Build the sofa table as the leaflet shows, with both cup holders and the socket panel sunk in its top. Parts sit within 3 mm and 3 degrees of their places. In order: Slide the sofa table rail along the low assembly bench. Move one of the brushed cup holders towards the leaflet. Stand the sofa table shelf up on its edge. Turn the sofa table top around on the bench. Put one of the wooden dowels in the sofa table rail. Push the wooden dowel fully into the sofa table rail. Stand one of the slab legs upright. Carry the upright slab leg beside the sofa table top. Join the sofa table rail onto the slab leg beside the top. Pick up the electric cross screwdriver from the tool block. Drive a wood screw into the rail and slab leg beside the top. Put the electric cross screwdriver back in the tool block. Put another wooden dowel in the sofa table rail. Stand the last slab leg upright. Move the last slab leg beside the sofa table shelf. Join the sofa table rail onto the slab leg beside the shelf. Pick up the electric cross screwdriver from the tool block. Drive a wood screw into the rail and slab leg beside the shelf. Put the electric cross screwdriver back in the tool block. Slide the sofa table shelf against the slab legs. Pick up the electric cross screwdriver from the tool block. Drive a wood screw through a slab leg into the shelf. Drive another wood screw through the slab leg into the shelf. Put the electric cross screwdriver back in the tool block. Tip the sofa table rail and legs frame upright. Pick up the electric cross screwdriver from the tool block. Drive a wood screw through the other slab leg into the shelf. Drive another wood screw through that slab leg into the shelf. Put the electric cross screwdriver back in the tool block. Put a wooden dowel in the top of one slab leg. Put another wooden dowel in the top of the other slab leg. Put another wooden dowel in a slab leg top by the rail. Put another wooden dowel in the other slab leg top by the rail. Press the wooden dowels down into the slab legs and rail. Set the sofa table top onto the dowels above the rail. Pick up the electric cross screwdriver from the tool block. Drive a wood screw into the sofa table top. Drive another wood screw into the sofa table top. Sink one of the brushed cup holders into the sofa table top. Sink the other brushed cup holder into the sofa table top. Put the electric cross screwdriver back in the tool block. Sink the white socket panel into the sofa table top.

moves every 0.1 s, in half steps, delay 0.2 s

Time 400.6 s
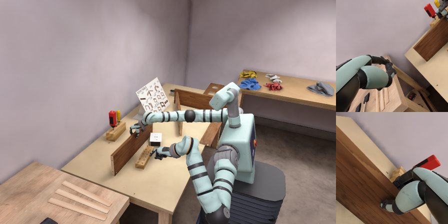C528 R447728591493600503408493539014t513524605i518550606m503551605e543692605 L492679468476597510589526462000t528435579i524408602m505466554e552689404

hold
hold
R506488502
R506480502
R504466501
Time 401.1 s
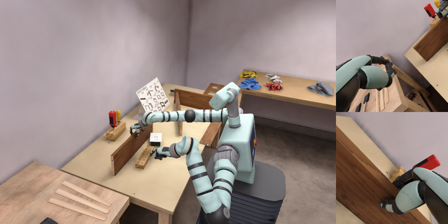C528 R447728591494600503408493539014t513524605i518550606m503551605e543693606 L492680468476597510589526462000t528435579i524408602m505466554e552689404

R504454499e495470496
R509444499500498500500
R510432501
R517434507500494500500
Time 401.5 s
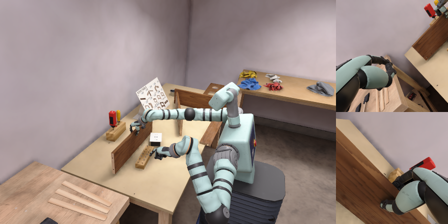C528 R447722592494600503408493539014t513524605i518550606m503551605e542690606 L492679468476597510589526462000t528435579i524408602m505466554e552689404

R524442512500490500500
R531454516498484499500
R538462519498480499500
R547474524500476500500
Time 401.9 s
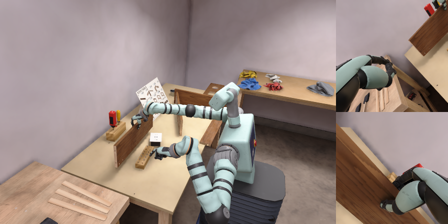C528 R451710593493600503406493534014t513524605i518550606m503551605e543685611 L492680468476597510589526462000t528435579i524408602m505466554e552689404

R554484528500472500500
R557490531500468500500
R558492534500466500500
R561492532499468497500
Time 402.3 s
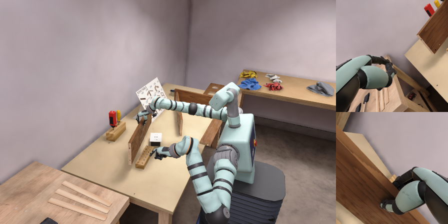C528 R460707598492600502401492515014t513524605i518550606m503551605e549688624 L492680468476597510589526462000t528435579i524408602m505466554e552689404

R559494532499468497500
R559494532499468497500
R559492532499466497500
R559492532500466500500
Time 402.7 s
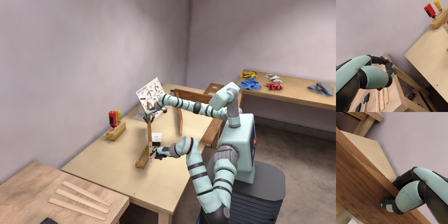C528 R473707606492600500401492490014t512524605i518550606m503551605e559693637 L492679468476597510589526462000t528435579i524408602m505466554e552690404

R559494532500468500500
R557494533499468497500
R557494533499468497500
R559494532498468499500
